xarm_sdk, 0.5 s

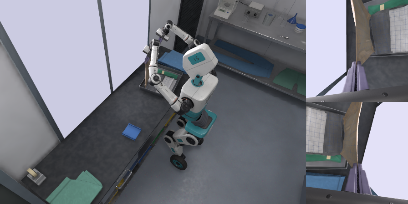R 624 -218 368, 32 15 -94, 93 16 34, 2. L 575 24 359, 36 -1 -93, -91 -22 -34, 2. Base. Camera -290 1231 1639, 33 -53 -78, -81 -58 6
right.set_servo_cartesian([624.2, -218.2, 367.7, 160.1, -4.9, 101.8])
right.set_gripper_position(13)
left.set_servo_cartesian([574.7, 24.1, 358.9, -159.8, -5.0, -78.2])
left.set_gripper_position(13)
base.move(0.0, 0.0, 0.0)

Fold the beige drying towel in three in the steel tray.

right.set_servo_cartesian([604.3, -222.8, 349.6, 160.2, -5.1, 101.9])
right.set_gripper_position(9)
left.set_servo_cartesian([554.7, 20.5, 341.1, -160.2, -5.3, -78.2])
left.set_gripper_position(0)
